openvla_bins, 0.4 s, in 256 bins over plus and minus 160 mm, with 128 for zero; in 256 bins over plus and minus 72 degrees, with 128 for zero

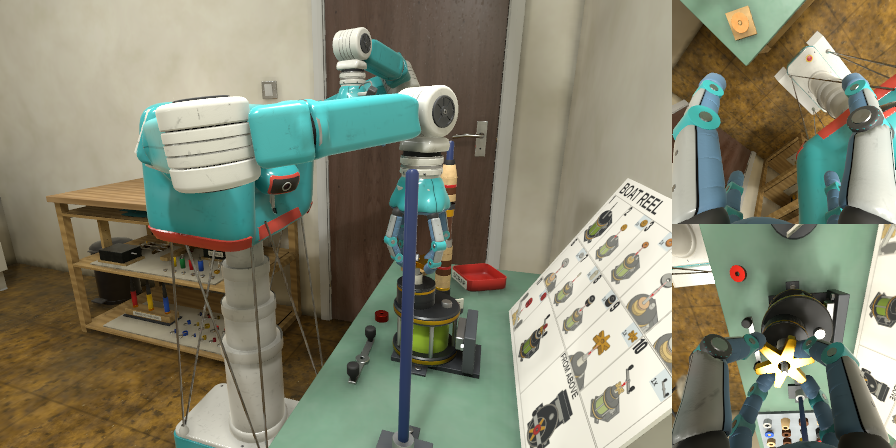R 122 52 596, 1 96 26, 35 24 -91, 51, tips 0 -32 123, 19 0 123, 0 33 122, -20 0 122. L 41 -199 948, 2 96 27, -33 26 -91, 126, tips 0 73 123, 73 0 123, 0 -73 123, -73 0 123. Base. Camera 372, -2 -96 -27

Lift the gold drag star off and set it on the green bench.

121 95 111 128 128 128 74 128 128 128 128 128 128 128 128 128 128 128 128 128 128 128 128 128 128 255 128 128 128 128 128 128 128 128 128 128 128 128 128 128 128
